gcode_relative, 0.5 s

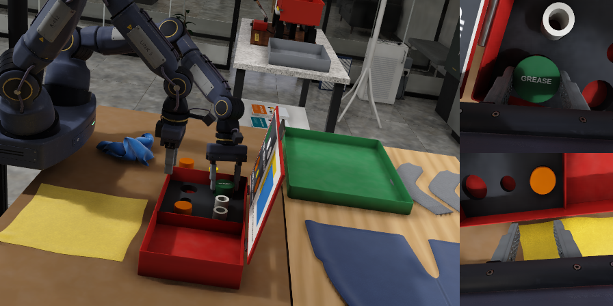R 469 -233 968, 0 0 -100, -1 -100 0, 45. L 614 -106 867, 9 -33 -94, -96 -27 1, 57. Base. Camera 629 -1510 1573, -1 92 -39, 99 7 13

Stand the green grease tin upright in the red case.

T2 G91 G1 X-0.6 Y0.2 Z-5.2 A0.0 B0.0 C0.0 S47.2
